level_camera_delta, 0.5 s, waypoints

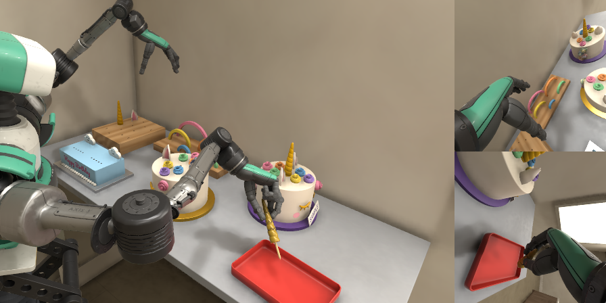R 132 539 712, 23 79 -56, 92 1 39, 8, tips 15 35 124, 24 56 125, 6 60 125, -10 42 59, -21 41 53. L -212 315 1187, 0 100 0, -92 0 -39, 96, tips 15 12 123, 21 -106 124, 4 -106 125, -13 -107 122, -28 -104 102. Base. Camera 1553, 3 46 89, 100 -6 0

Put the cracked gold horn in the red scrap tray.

R512558468486502493492t500505498i500498499m500496498r501500500l500500500 L499500500500500500500 B500500500
